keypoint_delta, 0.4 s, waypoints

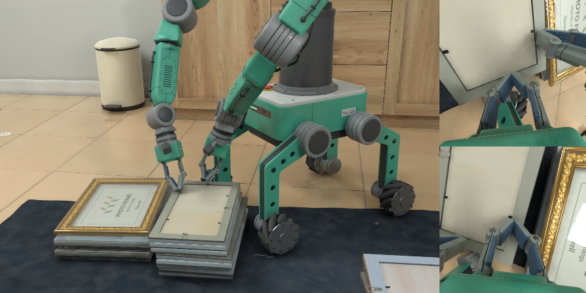R -147 633 1350, 21 91 -37, -96 26 10, 0. L -61 615 1385, -36 93 6, -92 -36 15, 0. Base. Camera 774, -1 35 94, 100 3 0

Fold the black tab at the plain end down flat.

R501506502500500499500500499 L498518496501499499501499499 B500500500
